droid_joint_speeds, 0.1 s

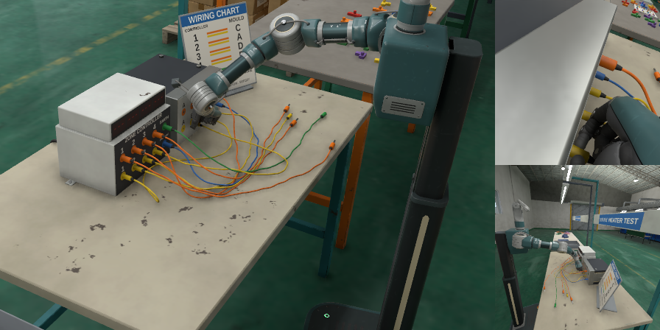R joints 80 10 -120 55 -114 87 -14, 651 -156 893, 32 -12 -94, -23 -97 4, 0, tips 16 36 106, 18 57 109, 7 45 63, -10 43 56, -22 42 51. Torso joints 802. Base. Camera 105 1688 1948, 17 -83 -53, -97 -24 7

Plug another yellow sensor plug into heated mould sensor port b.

[-0.04, -0.08, 0.01, -0.24, 0.01, -0.05, -0.15, 1.00, 0.000, 0.000, 0.000, 0.000, 0.000, 0.000, 0.000, 0.000, 0.000, 0.000, 0.000, 0.000, 0.000, 0.000, 0.000, 0.000, 0.000, 0.000, 0.00]
